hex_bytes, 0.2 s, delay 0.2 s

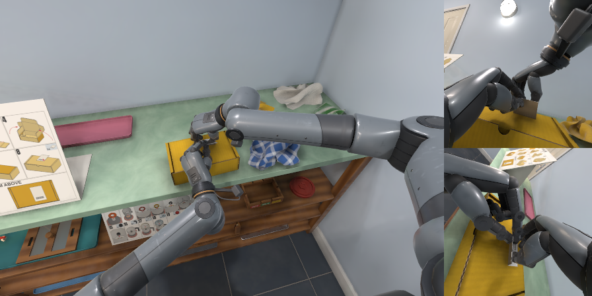R -56 492 494, -3 95 31, -99 -8 13, 18, tips 17 29 124, 25 64 125, 6 64 125, -14 64 121. L -54 471 446, 17 27 95, 67 68 -31, 0, tips 16 -42 124, 24 -52 124, 6 -45 64, -14 -43 57. Base. Camera 1395, 0 73 68, 100 0 0

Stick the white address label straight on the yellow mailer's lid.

800800800800800800BCE800800800800800800800800800800800800800800800800800800FFF7FF8047FF800802800800800800800800800800800800
